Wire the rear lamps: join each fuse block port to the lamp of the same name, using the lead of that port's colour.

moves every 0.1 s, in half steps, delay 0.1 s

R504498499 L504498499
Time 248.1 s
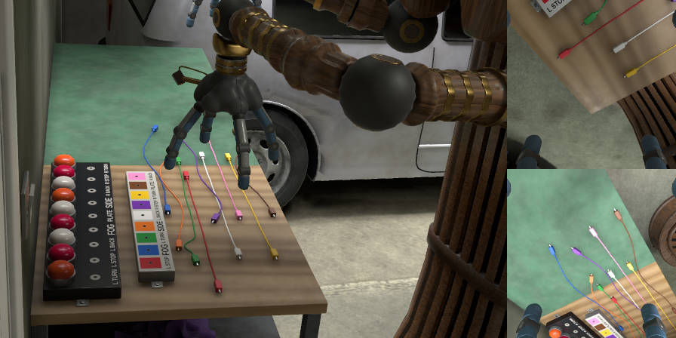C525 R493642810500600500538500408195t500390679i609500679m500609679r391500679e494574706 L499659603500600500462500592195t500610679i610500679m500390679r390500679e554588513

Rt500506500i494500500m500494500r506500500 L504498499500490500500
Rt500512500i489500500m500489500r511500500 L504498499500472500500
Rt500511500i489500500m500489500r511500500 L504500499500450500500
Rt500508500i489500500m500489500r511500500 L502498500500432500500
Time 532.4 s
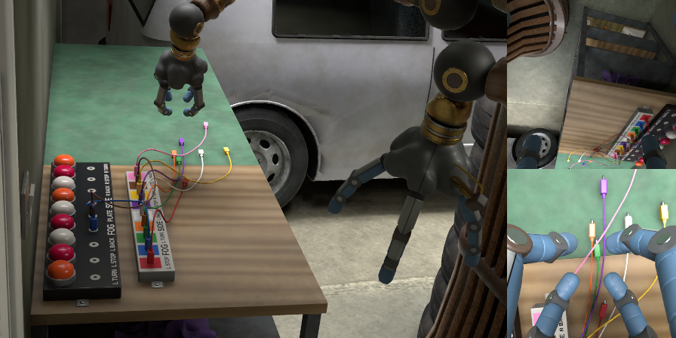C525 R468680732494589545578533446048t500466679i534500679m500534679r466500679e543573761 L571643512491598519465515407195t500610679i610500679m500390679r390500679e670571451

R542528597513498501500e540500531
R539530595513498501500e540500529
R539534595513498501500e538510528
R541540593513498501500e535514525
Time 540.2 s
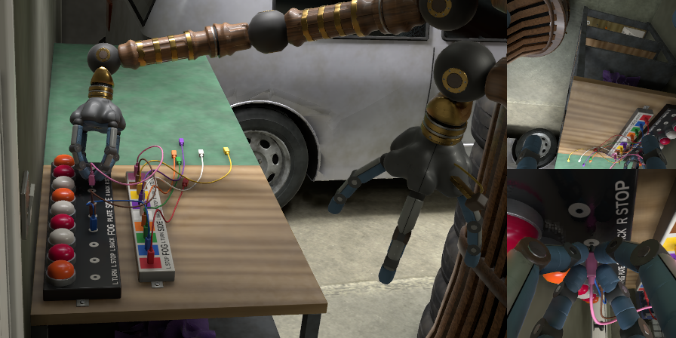C525 R422706671502582443572459444017t500482679i517500679m501519679r481499679e522624724 L571643512491598519465515407195t500610679i610500679m500390679r390500679e670571451

Rm491488493r513510493
hold
Rr513510492
R502496501m491487493r514510492
hold
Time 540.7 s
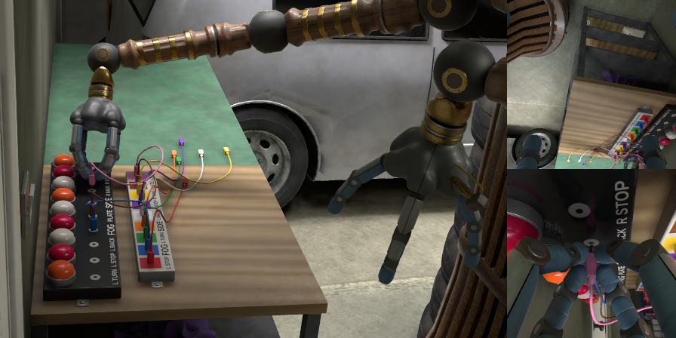C525 R422706671502582443572459444017t500482679i517500679m501519679r481499679e522624725 L571643512491598519465515407195t500610679i610500679m500390679r390500679e670571451

R502496501
hold
Rm490487493
Rm490486493r514511492
R501500498
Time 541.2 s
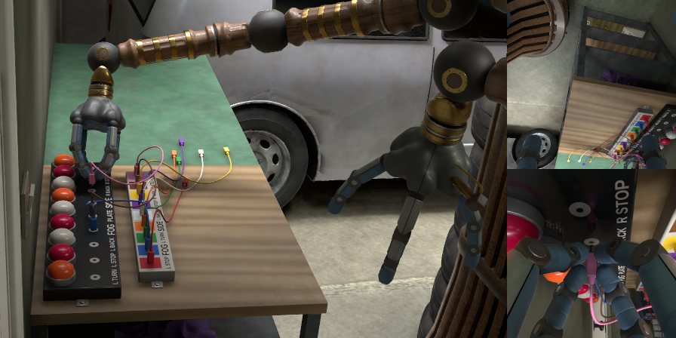C525 R422706671502582443572459444017t500482679i517500679m501519679r481499679e522624725 L571643512491598519465515407195t500610679i610500679m500390679r390500679e670571451

R501504494
R502506493m490486492
R502504493
R503504495r515511492
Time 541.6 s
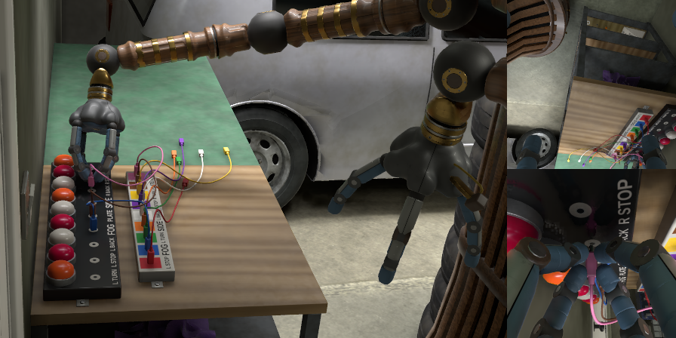C525 R422707670502582443572459444017t500482679i517500679m501519679r481499679e522625723 L571643512491598519465515407195t500610679i610500679m500390679r390500679e670571451

R503504495m489485492r515512492
R503504497
R503504497
R502504501502500501500m489485491
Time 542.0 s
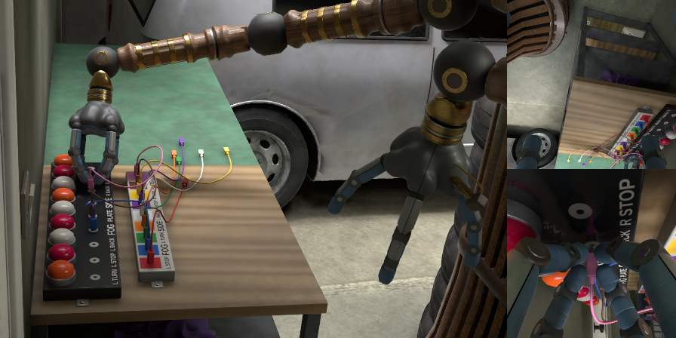C525 R422708669502582443572459444017t500482679i517500679m501519679r481500679e522625722 L571643512491598519465515407195t500610679i610500679m500390679r390500679e670571451

R503504505506500501500r516512491
R504502507513500501500m489484491
R502502510519500502500
R502500510525500500500
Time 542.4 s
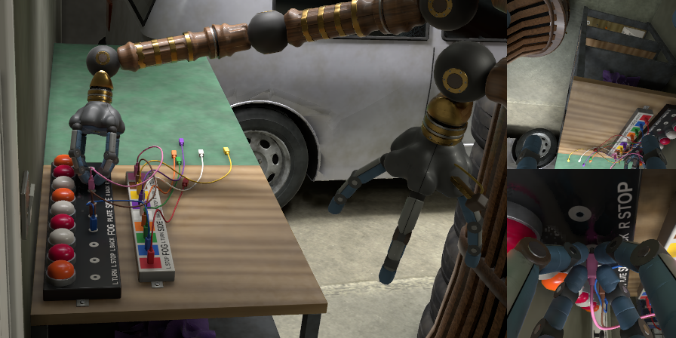C525 R422709670501587450573465441018t500482679i517500679m501519679r481500679e522624724 L571643512491598519465515407195t500610679i610500679m500390679r390500679e670571451

R503498503529500501500e484464494
R503496497531500501500m489483490r517511490
R503494497533500500500
R503494495533500500500m489482490
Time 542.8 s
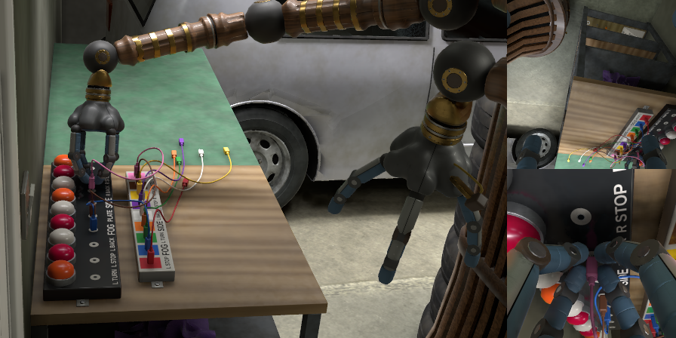C525 R422708671501596471573479434018t500482679i518500679m501519679r481500679e519616723 L571643512491598519465515407195t500610679i610500679m500390679r390500679e670571451

R503494495531500501500
R503494497529500501500
R503496497525500502500m488482490r518511490
R502498500516500500500
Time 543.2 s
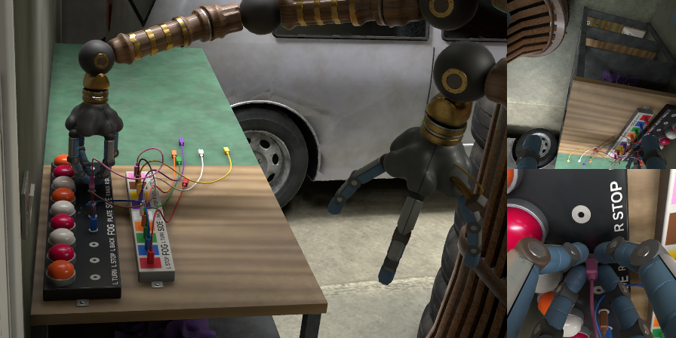C525 R422708671500600492573494431017t500482679i518500679m501519679r481500679e515610718 L571643512491598519465515407195t500610679i610500679m500390679r390500679e670571451

Rm488481489r518511489
hold
hold
hold
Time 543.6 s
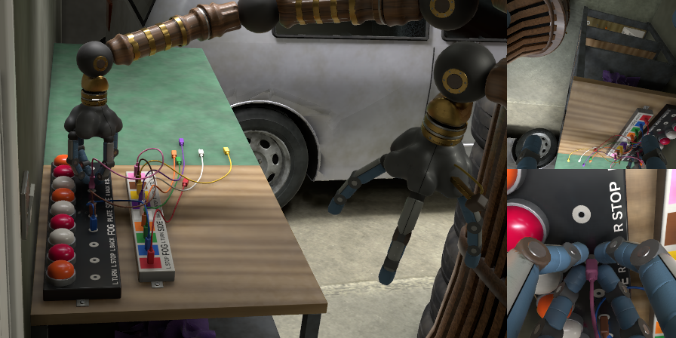C525 R422708670501600495573496431017t500482679i518500679m500519679r481500679e514610717 L571643511491598519465515407195t500610679i610500679m500390679r390500679e670571451

R502500501r519511489
R501502498m488480489
Rm488480489
R504502499m488480488r519511488
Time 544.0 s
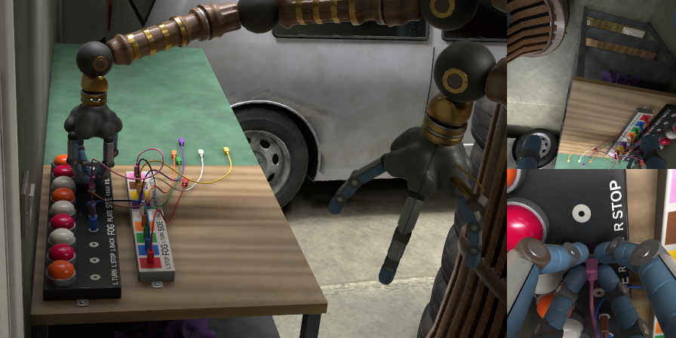C525 R422708670501600494573496431017t500482679i518500679m501518679r481500679e514610716 L571643512491598519465515407195t500610679i610500679m500390679r390500679e670571451

R504504501
R505506503
R503506503
R501506504m487481489r519512489
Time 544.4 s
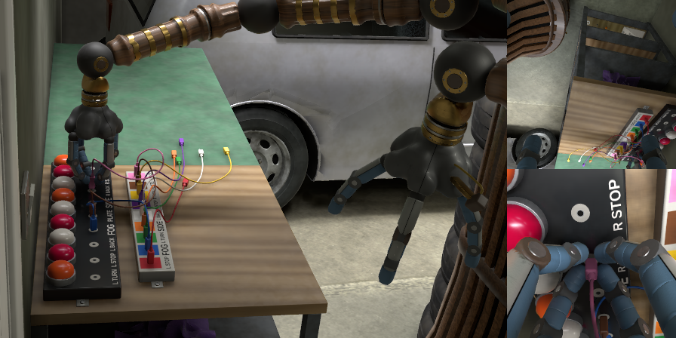C525 R423708670500600494573496431016t500482679i518500679m501518679r482499679e514610716 L571643512491598519465515407195t500610679i610500679m500390679r390500679e670571451

R501508504
Rr519513489
R503508503m486481489
R503510503e495502489
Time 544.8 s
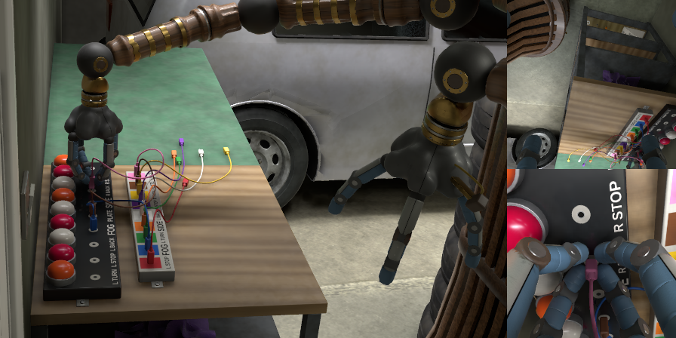C525 R423708670500600494573496431016t500482679i518500679m501518679r482499679e514610716 L571643511491598519465515407195t500610679i610500679m500390679r390500679e670571451

Re495500489
R500508502r519514489
R502506501
Rm485481488
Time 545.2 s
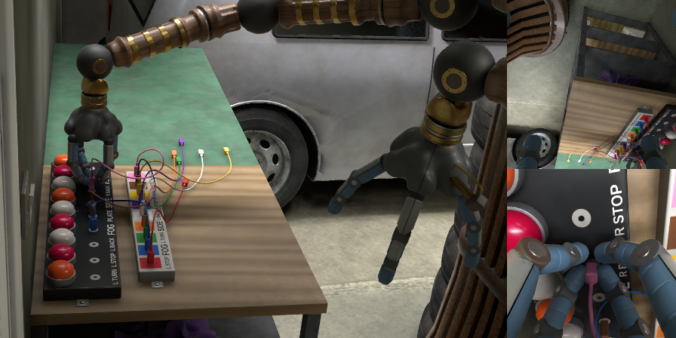C525 R422709671501600495573496431016t500482679i518500679m501518679r482499678e514610716 L571643512491598519465515407195t500610679i610500679m500390679r390500679e670571451

R504506499r519514489
R502508500
Rr519515489
hold
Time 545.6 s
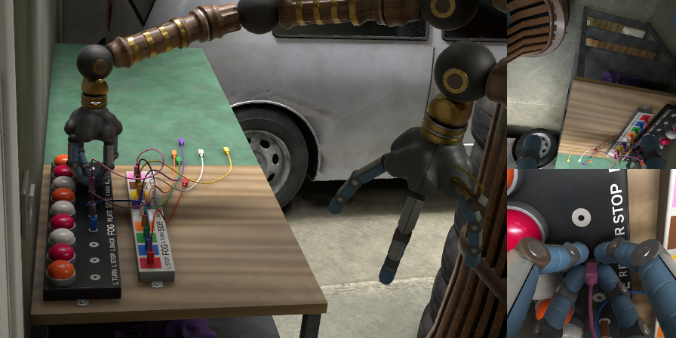C525 R422709671500600495573496431016t500482679i518500679m501518679r482499678e514610716 L571643512491598519465515407195t500610679i610500679m500390679r390500679e670571451

Rm484481489
hold
Rr519516490
Rm484481488
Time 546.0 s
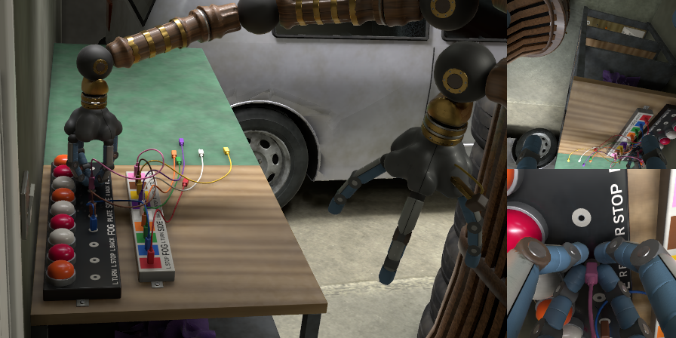C525 R422709671500600494573496431016t500482679i518500679m501518679r482499679e514610716 L571643512491598519465515407195t500610679i610500679m500390679r390500679e670571451

hold
R504508499m484481488
R503508497r519516488
R504508499m483482489
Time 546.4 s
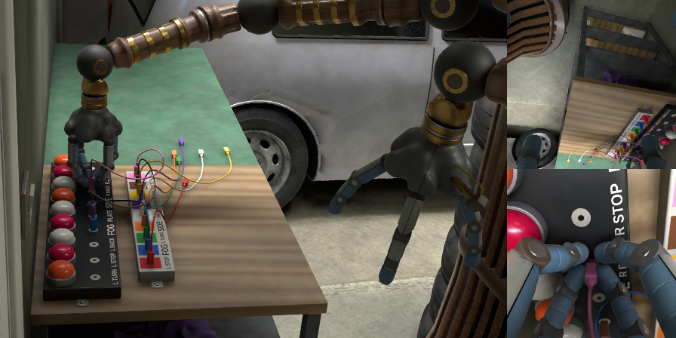C525 R422710670500600495573496431015t500482679i518500679m501517678r481499680e514610716 L571643512491598519465515407195t500610679i610500679m500390679r390500679e670571451

R504510499
Rr520517487
R502510501m483483489
hold
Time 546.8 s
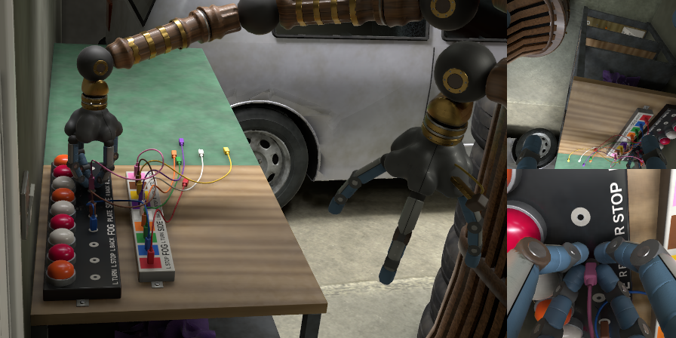C525 R423710670500600494573496431015t500482679i518500679m501517678r481499680e514611715 L571643512491598519465515407195t500610679i610500679m500390679r390500679e670571451

Rm483483490
Rm482483490r521517486
hold
Rt500498500i503500500m482486490r519517486
R503506505t500492500i508500500m482493491r513517487
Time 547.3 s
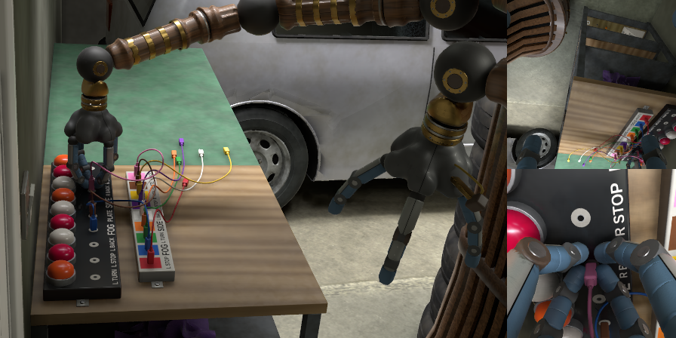C525 R422710670500600495573496431016t500482679i518500679m500517678r480500679e514611715 L571643512491598519465515407195t500610679i610500679m500390679r390500679e670571451

R502506508t500487500i514500500m482500492r506517488
R502504508t500487500i514500500m483504493r502516489
R503500505m485504495r502513490
R503498505t500495500m487502496r503512492
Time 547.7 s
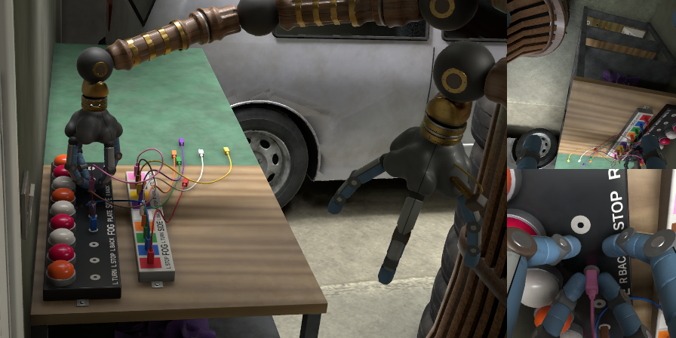C525 R422711672501600495573496431039t500469678i531500678m493528675r472508674e514611716 L570643512491598519465515407195t500610679i610500679m500390679r390500679e670571451

R503496503t500495500m491501497r503507495
R503494503t500496501m494500499r504505498
R502492501t500502500i497500499m505501502r497494503
R503488503t500510497i487500495m509493499r503491501
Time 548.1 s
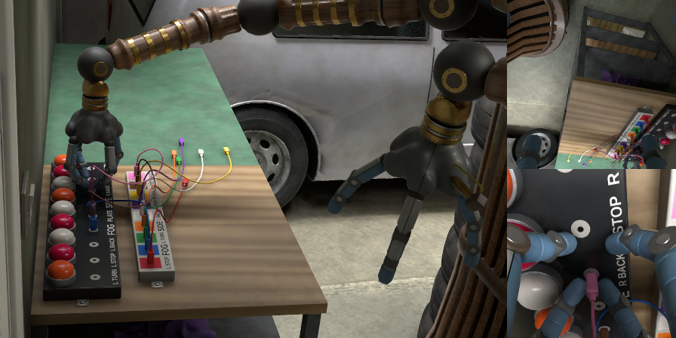C525 R422711673501600495573496431047t500466679i533500679m490533675r470509674e515611717 L571643512491598519465515407195t500610679i610500679m500390679r390500679e670571451

R501486504t500517493i478500490m510483494r513491496
Rt500514493i480500489m506482492r516495493
Rt500491504i512500505m502508505r493498505
R503500503
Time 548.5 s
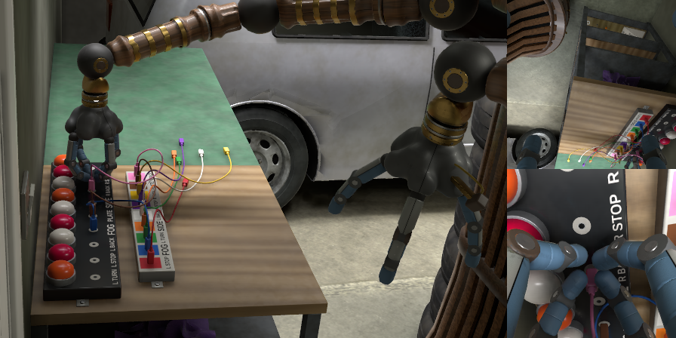C525 R422709673501600495573496431020t500479673i515500671m500519671r480500671e514610717 L571643512491598519465515407195t500610679i610500679m500390679r390500679e670571451

hold
Rt500496501
hold
R502492501502500501500
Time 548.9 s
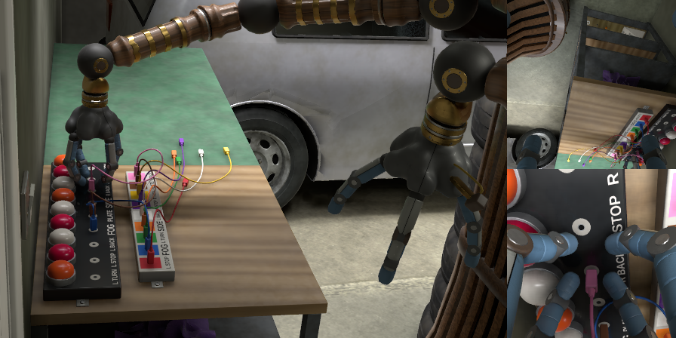C525 R422709673501600495573496431047t500466679i533500679m500533679r467500679e515610717 L571643512491598519465515407195t500610679i610500679m500390679r390500679e670571451

R502480501507498502500
R507460502511496502500
R514436505515496501500e490452500
R522418513516496500500e497436515
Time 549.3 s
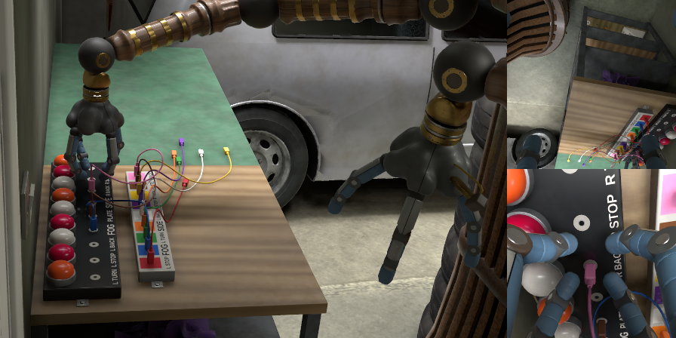C525 R423701674499600503574502433047t500466679i533500679m500533679r467500679e514604719 L571643512491598519465515407195t500610679i610500679m500390679r390500679e670571451

R537408524516496500500e503434530
R554416538516496500500e516436548
R570428551516496500500e524440558
R580446559516498500500e531448562
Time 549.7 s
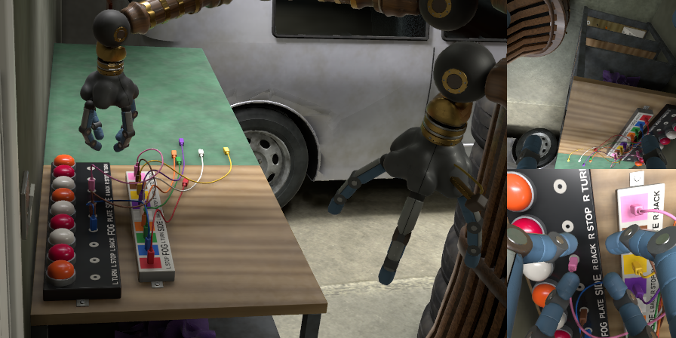C525 R434683682497599515576512436047t500466679i533500679m500533679r466500679e518588731 L571643512491598519465515407195t500610679i610500679m500390679r390500679e670571451

R585462562518498500500e537452559
R587474563518496498500e538456555
R592488564516496498500e540470554
R592496566516496500500e541474552
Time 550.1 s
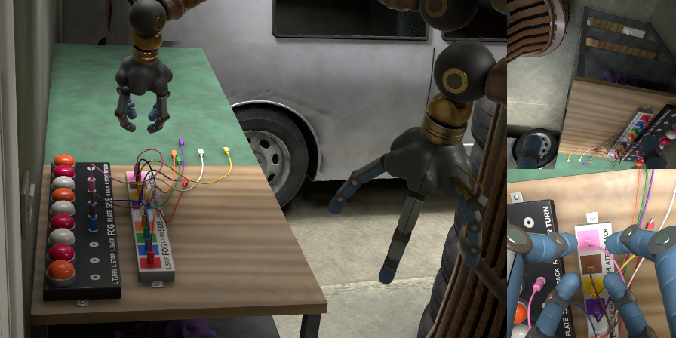C525 R453677696495596528577521440047t500466679i533500679m500533679r466500679e528578745 L571642512491598519465515407195t500610679i610500679m500390679r390500679e670571451

R592506566516496500500e540480546
R590512567518498500500e538478540
R590518565518498500500e535482535
R589526563516496500500e535490533
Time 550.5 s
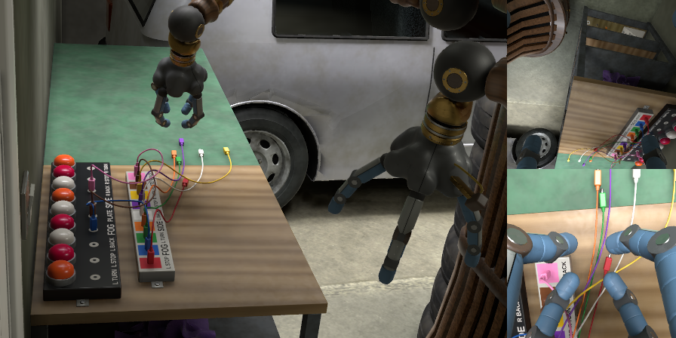C525 R472680710493591540579530446047t500466679i533500679m500533679r466500679e538573756 L571643512491598519465515407195t500610679i610500679m500390679r390500679e670571451

R589530563516496500500
R587538561516498500500
R584544560517498502500
R579552557517496502500
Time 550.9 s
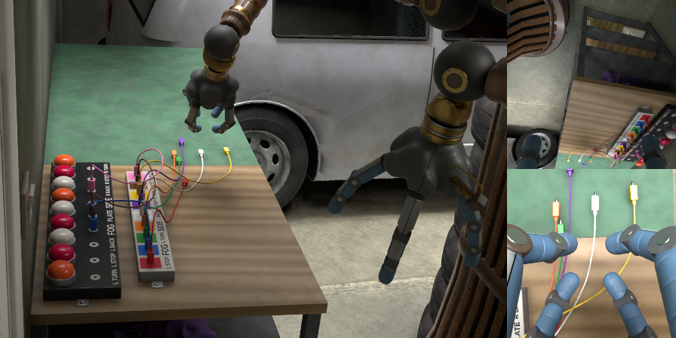C525 R491688724490585551579538452047t500466679i533500679m500533679r466500679e546574763 L571643512491598519465515407195t500610679i610500679m500390679r390500679e670571451

R574558552517496502500
R562560543517498502500
R544560529517498502500
R527550516515496503500e475538481
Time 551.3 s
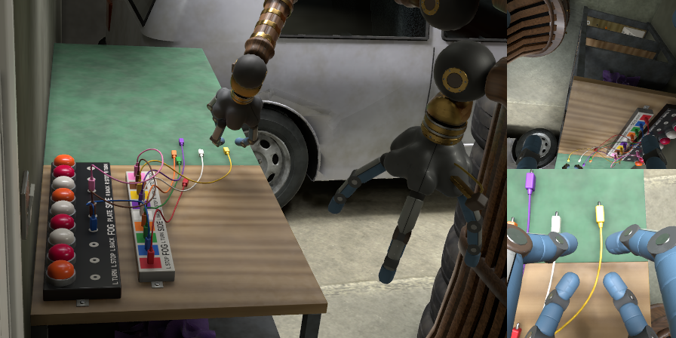C525 R504701734487578561580545459047t500466679i533500679m500533679r466500679e547582765 L571642512491598519465515407195t500610679i610500679m500390679r390500679e670571451

R514534507513498501500
R506516501
R502504500502500500500
R502500501
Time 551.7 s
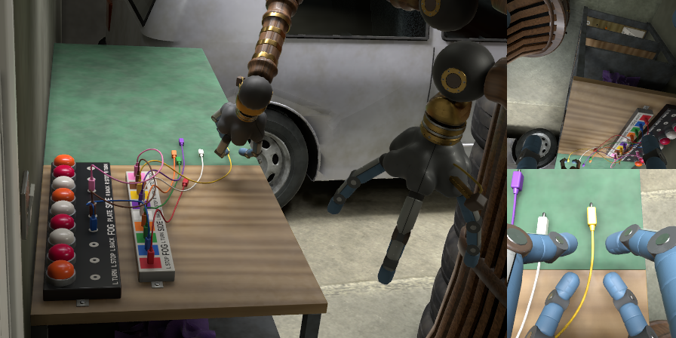C525 R505706734486574566580547463047t500466679i533500679m500533679r466500679e544586762 L570643512491598519465515407195t500610679i610500679m500390679r390500679e670571451

hold
hold
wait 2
R501500498
hold
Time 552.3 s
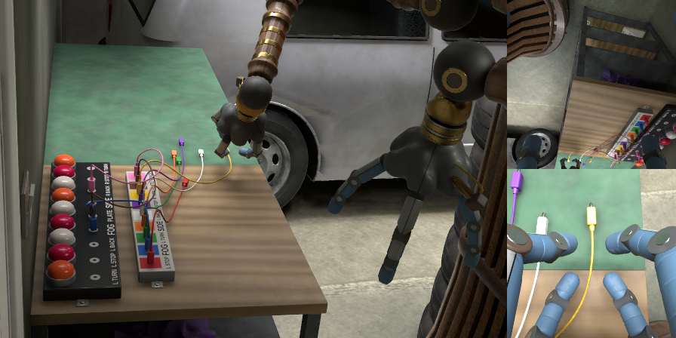C525 R505706734486574565580547463047t500466679i533500679m500533679r466500679e544586762 L571643512491598519465515407195t500610679i610500679m500390679r390500679e670571451

R502500500
hold
hold
R494510536502496501500t500503500i497500500m500498500r502500500
R488524569507494502500t500505500i495500500m500495500r504500500e543530535
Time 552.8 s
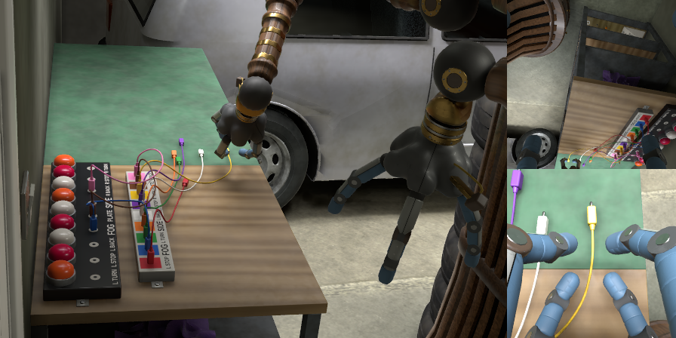C525 R505707737485574566580548464046t500467679i533500679m500533679r467500679e545586763 L571643512491598519465515407195t500610679i610500679m500390679r390500679e670571451

R487530581507494502500t500505500i494500500r505500500e567558550
R490532577507494502500t500505500i494500500m500495500r505500500e559552539
R491532558t500505500i494500500m500495500r505500500e546542528
R494528534t500505500i494500500m500495500r505500500e538542520
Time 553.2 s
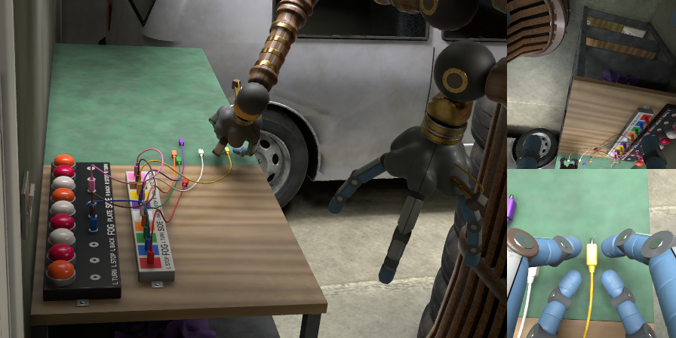C525 R502714753482571568581550469034t500474679i526500679m500527679r472500679e557596771 L571642512491598519465515407195t500610679i610500679m500390679r390500679e670571451

R497520515t500505500i494500499m500495500r505500500e523536509
R501512504t500505500i494500499m500495500r505500500
R502508500t500505500i494500500m500495500r505500500
Rt500505500i495500500m499496500r504501500
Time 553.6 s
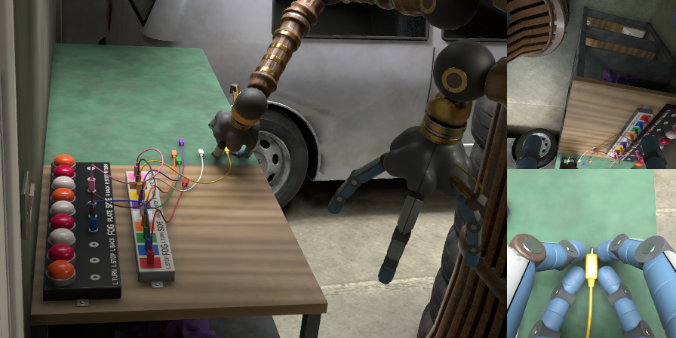C525 R501717754482571569581550469021t500480679i519500679m502520678r479498678e560601772 L571643512491598519465515407195t500610679i610500679m500390679r390500679e670571451

Rt500505500i495500500m498502501r498502501
Rt500505500i494500500
Rt500505500i495500500m498503500
Rt500505500i494500500
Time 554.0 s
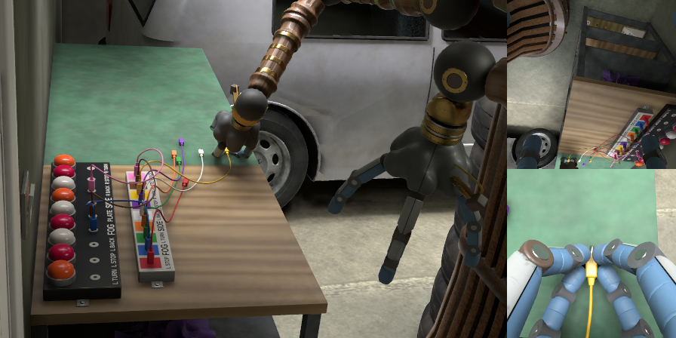C525 R501717754482571569581550470014t500486679i513500679m502520678r480498678e560601772 L571643512491598519465515407195t500610679i610500679m500390679r390500679e670571451

Rt500505500i494500500
Rt500506500i493500499
R502500501t500496499i506499499m498496501r503502501
R502490501493502498500t500492499
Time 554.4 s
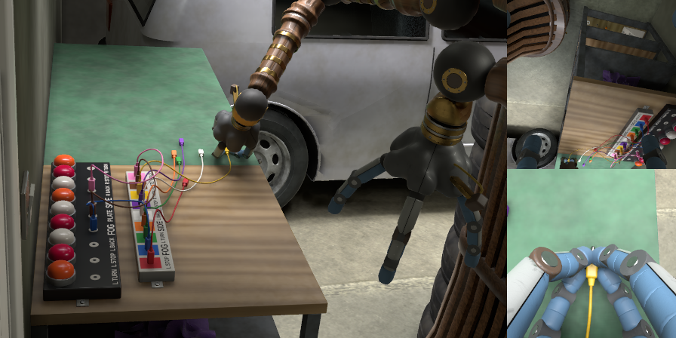C525 R501717754482571569581550470011t500489680i511502680m502520678r480498678e560601772 L571643512491598519465515407195t500610679i610500679m500390679r390500679e670571451

R502474500486506495500m497496501
R503446497480508494500t500496500r504503500
R502422491474510496500i502500500m497496499r504503499
R497402486474512496500r505503498
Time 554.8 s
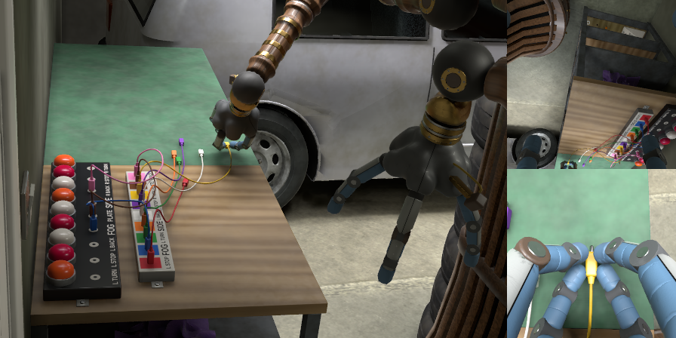C525 R501707753488580559581543459018t500482679i517500679m501520681r480499681e566592777 L570642512491598519465515407195t500610679i610500679m500390679r390500679e670571451

R489394480474512496500m497495498r505503497
R473396474472512496500m496495497
R457404467472510496500m496494497r505504497
R441418459474510496500m496494497r506504497
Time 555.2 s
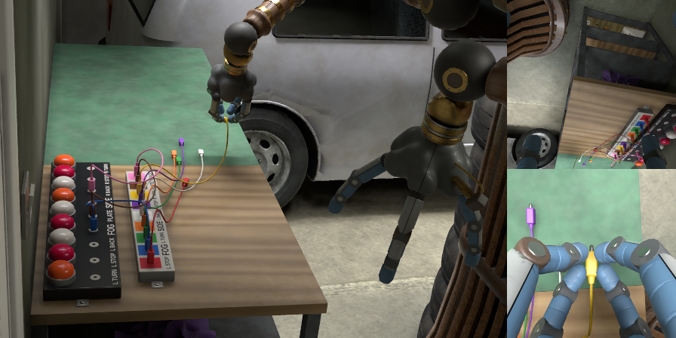C525 R496685747494590543578531445018t500482679i518500679m501519680r481499680e572579779 L571642512491598519465515407195t500610679i610500679m500390679r390500679e670571451

R427432452474512496500m496494496r506504496
R416448450472512496500
R412458449473510498500m495494496r506505496e448510473
R412468449473510500500e443514468
